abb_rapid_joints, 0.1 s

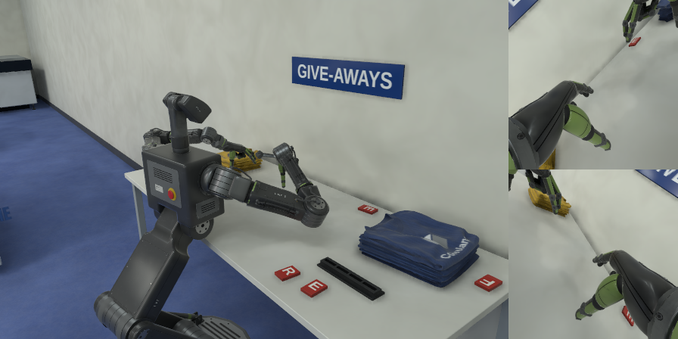R joints 58 50 -43 128 55 -75 34, 466 -130 178, 23 14 -96, 83 49 27, 96, tips 15 -12 123, 24 106 124, 6 106 125, -10 40 66, -22 39 60. L joints 86 62 -79 129 59 -57 47, 462 136 174, 22 -14 -97, -84 48 -26, 96, tips 15 12 123, 23 -106 124, 6 -106 125, -10 -40 66, -22 -39 59. Torso joints 344. Base. Camera -833 -1239 828, 66 67 -34, 70 -71 -3
T_ROB_R: MoveAbsJ [57.6,49.8,-43.0,128.3,55.2,-75.2,34.4], vmax, fine, tool0;
T_ROB_R: g_MoveTo 96.0;
T_ROB_R: Set_thumb [15.5,-12.4,123.0];
T_ROB_R: Set_index [24.1,106.1,124.2];
T_ROB_R: Set_middle [6.5,106.3,125.4];
T_ROB_R: Set_ring [-10.0,40.2,66.4];
T_ROB_R: Set_little [-21.6,38.7,60.0];
T_ROB_L: MoveAbsJ [86.4,61.5,-78.6,129.1,59.0,-57.1,46.6], vmax, fine, tool0;
T_ROB_L: g_MoveTo 96.0;
T_ROB_L: Set_thumb [15.0,12.4,122.9];
T_ROB_L: Set_index [23.2,-105.8,124.0];
T_ROB_L: Set_middle [6.5,-106.3,125.3];
T_ROB_L: Set_ring [-9.7,-40.3,66.0];
T_ROB_L: Set_little [-21.5,-38.7,59.4];
Set_torso [344.5];
Set_base [0.0,0.0,0.0];

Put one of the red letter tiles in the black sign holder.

T_ROB_R: MoveAbsJ [57.8,49.6,-43.1,128.4,55.1,-75.4,34.5], vmax, fine, tool0;
T_ROB_R: Set_thumb [15.5,-12.5,123.2];
T_ROB_R: Set_index [23.7,105.3,124.9];
T_ROB_R: Set_middle [6.8,106.1,125.4];
T_ROB_R: Set_ring [-10.0,40.3,66.4];
T_ROB_R: Set_little [-21.5,39.0,60.7];
T_ROB_L: MoveAbsJ [86.3,61.8,-78.6,129.1,59.1,-56.9,46.5], vmax, fine, tool0;
T_ROB_L: Set_thumb [15.1,12.4,123.1];
T_ROB_L: Set_index [23.3,-105.9,124.0];
T_ROB_L: Set_middle [6.8,-106.1,125.2];
T_ROB_L: Set_ring [-9.7,-40.4,65.9];
T_ROB_L: Set_little [-20.5,-38.4,59.5];
Set_base [-2.5,-24.6,0.4];
